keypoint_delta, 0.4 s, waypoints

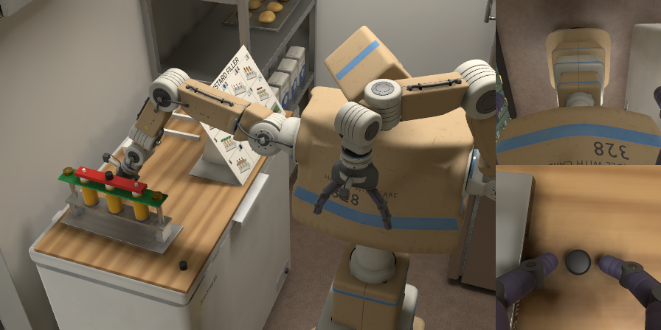R -490 1357 1578, -51 84 20, 37 0 93, 35, tips 0 -26 146, 0 26 146. L 169 955 1008, 0 100 0, -93 0 36, 126, tips 0 75 146, 0 -74 147. Base. Camera 1390, -3 63 78, 100 5 0

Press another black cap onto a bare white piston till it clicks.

R500500500503500508496499492t500505500i500496500 L500500500500500500500500500 B500500500
